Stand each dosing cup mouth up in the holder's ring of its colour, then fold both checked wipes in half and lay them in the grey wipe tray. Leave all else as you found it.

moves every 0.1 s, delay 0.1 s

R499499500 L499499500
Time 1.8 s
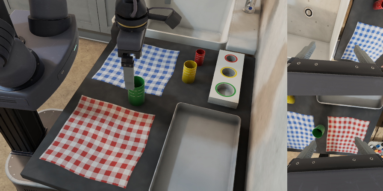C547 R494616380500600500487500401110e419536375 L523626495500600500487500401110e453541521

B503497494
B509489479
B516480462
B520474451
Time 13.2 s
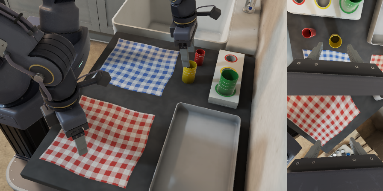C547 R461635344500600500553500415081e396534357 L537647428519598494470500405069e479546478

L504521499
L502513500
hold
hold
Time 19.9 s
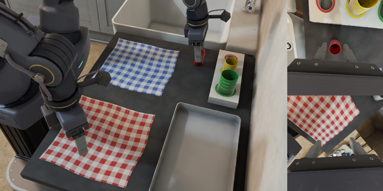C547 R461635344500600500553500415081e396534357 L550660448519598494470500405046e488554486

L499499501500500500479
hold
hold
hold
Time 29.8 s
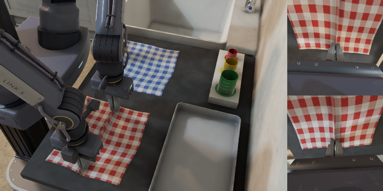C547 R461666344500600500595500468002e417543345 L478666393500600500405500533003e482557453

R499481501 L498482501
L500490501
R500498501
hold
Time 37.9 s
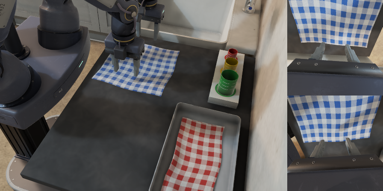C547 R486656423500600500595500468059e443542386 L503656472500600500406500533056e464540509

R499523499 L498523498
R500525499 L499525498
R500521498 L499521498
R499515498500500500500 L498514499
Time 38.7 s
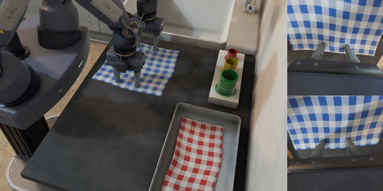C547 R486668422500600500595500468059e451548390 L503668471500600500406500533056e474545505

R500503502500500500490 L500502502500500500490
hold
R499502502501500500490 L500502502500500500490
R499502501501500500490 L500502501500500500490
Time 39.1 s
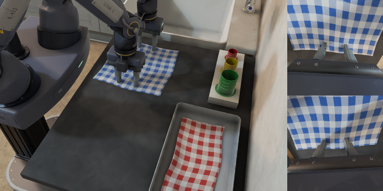C547 R486668423500600499595500468050e451548390 L503668471500600500406500533046e474545506

R499503501501500500490 L499502501500500500490
R499503501500500500490 L499502501500500500490
L499502501500499500490
R498502501501500500490 L499502501500499500490
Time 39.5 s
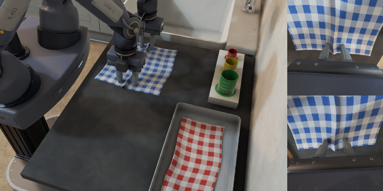C547 R486668423500600499595500468041e451548390 L503668471500600500406500533024e474545506

R498502501501500500490 L499502500500500500490
R498503500500500500490 L499502500500500500490
R498503500500500500490 L499502500500500500493
R499503500500500500490 L499502501500500500494
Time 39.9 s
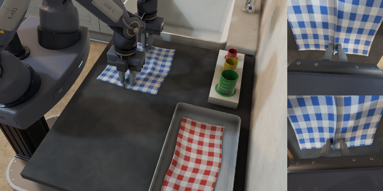C547 R486668423500600499595500468024e451548390 L503668471500600500405500533007e474545506

R499503500501500500490
R499502500501500500492
R498503500500500500492
hold
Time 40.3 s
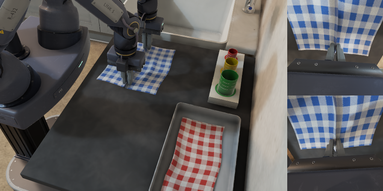C547 R486668423500600500595500468007e451548390 L503668471500600500405500533006e474545506

hold
hold
R498493500 L498492500
R498483499 L498482501
R498477499500500500494 L498477500500500500495
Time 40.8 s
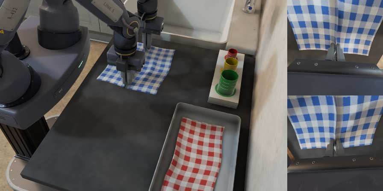C547 R486667423500600500595500468005e450547390 L503667472500600500405500533004e473545506

R498478499 L498479499
R499487500 L499488499
hold
R499500500
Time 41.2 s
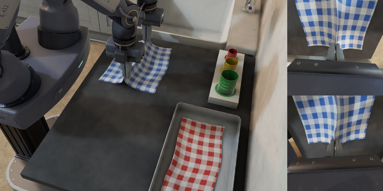C547 R486659423500600499595500468002e445544387 L503659472500600500405500533002e466541508

L499499500
hold
hold
hold
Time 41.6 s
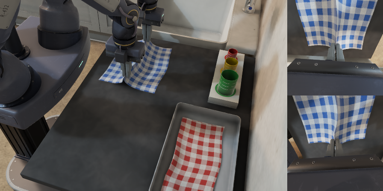C547 R486659423500600499595500468002e445544387 L503659472500600500405500533002e466541508

R500484490500500498500 L500484490499500498500
R502468480499500496500 L502468480499500496500
R502460472498500495500 L502460473499500495500
R504460467498500494500 L504460467498500494500
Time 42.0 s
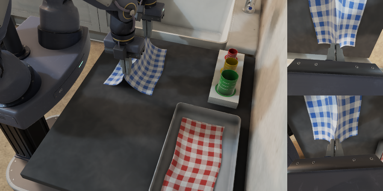C547 R487650417504600499595496468002e440540383 L504650466504600499406504533002e462539508

R506467461497500493500 L505466460497500493500
R507474454497500493500 L506474454497499493500
R508483449497499493500 L507484450497499493500
R507491447497499492500 L507491448497500492500
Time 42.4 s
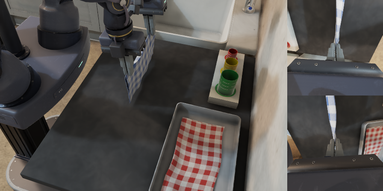C547 R490636399514599496594485468002e426535373 L507636448514599495406515531002e458536505

R508494447497500492500 L507494447497500492500
R508494446497500492500 L506494446497500492500e521507471
R508495446497500492500 L507495446497500492500
R507495447497500493500 L507495448497499492500
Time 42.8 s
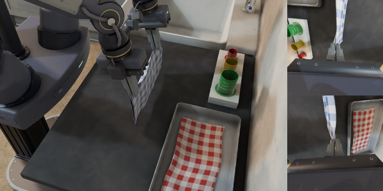C547 R495634375525596492592473470002e417534365 L510634424525596492409526531002e467538493

R507494446497500493500 L507495446497499492500
R508495446497500492500 L507495446497500492500
R511495448497499492500 L510495449497500492500
R515495448497499492500 L514496449497500492500
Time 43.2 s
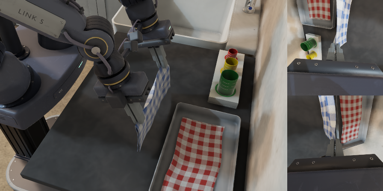C547 R499632352536593489588462471002e412535359 L515632401536593489412538529002e473542477

R524497453497500491500 L524498454497500492500
R534500460496500491500 L534500461496500492500
R543502471496500492500 L543502471496500492500
R549503478497500493500 L550503478497500492500
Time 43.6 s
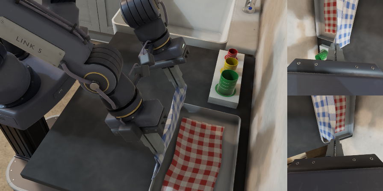C547 R512632332547587485583451474002e417538354 L527632381546587485417549526002e477549461

R551503483498500493500 L553504482497500492500
R551504485498501493500 L552504485498500493500
R550505486497501493500 L550505486498501493500
R544508487497500493500 L545508488497500493500
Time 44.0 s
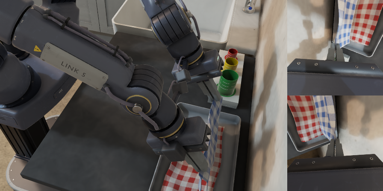C547 R534634324555582483578442475002e432547349 L549634373555582483422557525002e484559451

R523516495498500495500 L524517496498500495500
R499525503499500497500 L500525503499500497500e504508497
R483527509 L484527508
R477526510 L478527510
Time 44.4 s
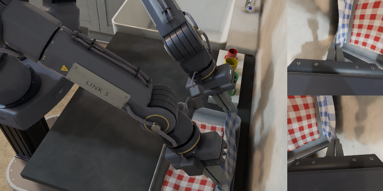C547 R541643322560578481574437477002e442554348 L556643371560578481426563523002e487567447

R476524510 L476525510
R475523510 L475523511
R475520510 L475519510
R476516510 L476516510
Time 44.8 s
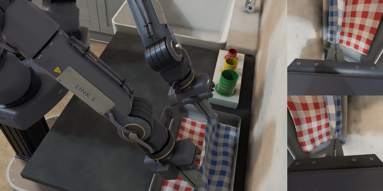C547 R530654326560578481574437477002e442552351 L546654375560578481426563523002e484564445

R477514509 L477514509
R478512508500500500512 L479513508500500500511
R487507505 L487507506
R495502502 L494502503
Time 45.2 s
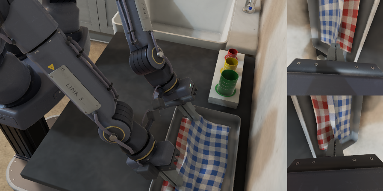C547 R521660329560578481574437477002e443550355 L537660378560578481426563523002e479561443

hold
hold
hold
hold
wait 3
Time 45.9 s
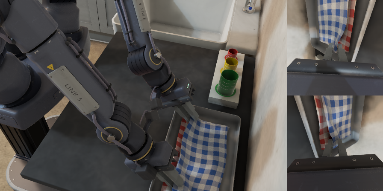C547 R521660329560578481574437477014e443550356 L536660378560578481426563523013e479561442

R499499503 L500499502
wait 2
R500499501
hold
R498498502 L498498502
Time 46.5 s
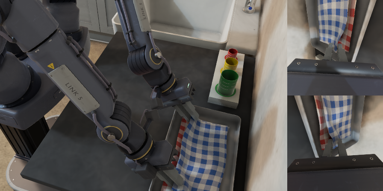C547 R521660329560578481574437477014e443550356 L536660378560578481426563523013e479561442

R490494504 L490494505
R482488507500500500508 L482489507500500500509
R478482509501500502500 L477483508501500503500
R477478509502500506527 L477478508502500506527
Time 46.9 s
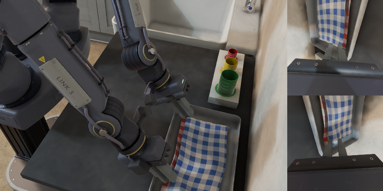C547 R516657331560578481574437477014e440547357 L531657380560578481425562524013e477558444

R477473508503500510500 L478473509503500509500
R476469508504500512540e461486494 L476469509504500512540
R476466509504500513536e465487499 L475467510505500513533
R476465511505500513532e469489501 L475466510505500514530
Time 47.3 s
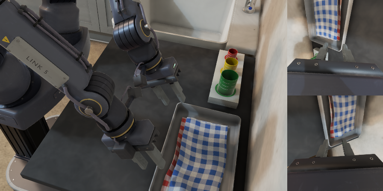C547 R505645334547587485583450474045e424540355 L521645383547587485417550526047e476551453

R478471509504500512500 L479471508504500512500
R484478507503500509500 L483478506503500509500
R492487504502500505500 L491488503501500505500
hold
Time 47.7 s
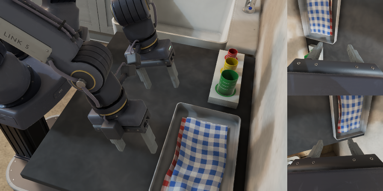C547 R497633337534594489589465472070e413536356 L513633386533594489411535528070e475547461

L499499501
R499500501
hold
hold
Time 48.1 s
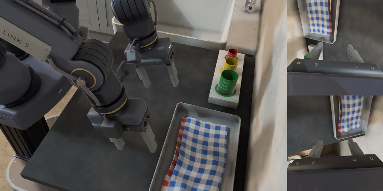C547 R497633337533594490590466472070e413536356 L512633386533594489411534528070e475547462

hold
hold
hold
hold
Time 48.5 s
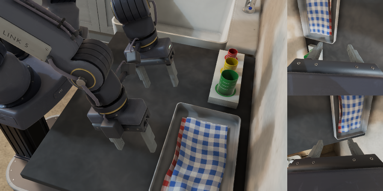C547 R497633337533594490589466472070e413536356 L512633386533594489411534528070e475547462

hold
hold
hold
hold
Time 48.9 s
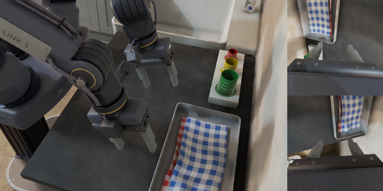C547 R497633337533594490589466472070e413536356 L512633386533594489411535528070e475547462

done
